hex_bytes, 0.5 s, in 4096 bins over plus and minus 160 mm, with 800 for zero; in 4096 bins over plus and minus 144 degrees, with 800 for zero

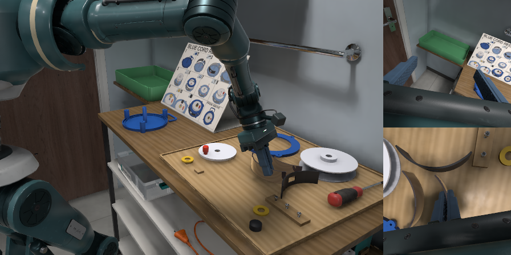R 199 421 740, 31 92 -25, -64 1 -77, 3. L -593 41 1247, 58 38 72, 78 1 -63, 110. Base. Camera 459, 0 38 93, 100 0 0

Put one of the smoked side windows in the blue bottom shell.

859803731800800800FFF800800800800800800000800800800
